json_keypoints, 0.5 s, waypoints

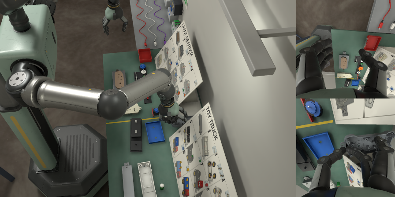R 624 -208 66, 14 -1 -99, 99 -5 14, 0, tips 0 -7 144, 23 77 145, 0 6 146, -23 82 143. L 396 330 188, -4 -1 -100, 100 1 -4, 70, tips 0 45 145, 23 -43 147, 0 -43 147, -23 -43 147. Base. Camera 445 -957 1251, 6 60 -80, 99 -10 0
{"right": {"points": [607.5, -207.3, 184.9, 614.2, -207.9, 64.7, 634.0, -208.9, 67.5], "thumb": [0.0, -7.2, 143.7], "index": [23.0, 77.3, 145.5], "middle": [0.0, 6.1, 145.6], "ring": [-23.0, 82.3, 143.5]}, "left": {"points": [401.0, 330.5, 308.1, 441.4, 330.2, 186.4, 351.6, 329.4, 189.8], "thumb": [0.0, 45.0, 145.2], "index": [23.0, -42.6, 146.8], "middle": [0.0, -42.6, 146.8], "ring": [-23.0, -42.6, 146.8]}, "base": [0.0, 0.0, 0.000]}

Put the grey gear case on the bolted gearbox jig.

{"right": {"points": [481.8, -197.1, 217.6, 492.8, -197.4, 97.6, 512.9, -197.7, 101.2], "thumb": [0.0, 11.9, 132.3], "index": [23.0, 77.2, 145.5], "middle": [0.0, -24.2, 125.3], "ring": [-23.0, 82.0, 143.7]}, "left": {"points": [400.6, 330.2, 308.5, 441.0, 329.9, 186.9, 351.3, 329.2, 190.2], "thumb": [0.0, 44.8, 145.3], "index": [23.0, -43.0, 146.9], "middle": [0.0, -43.0, 146.9], "ring": [-23.0, -43.0, 146.9]}, "base": [0.0, 0.1, 0.000]}
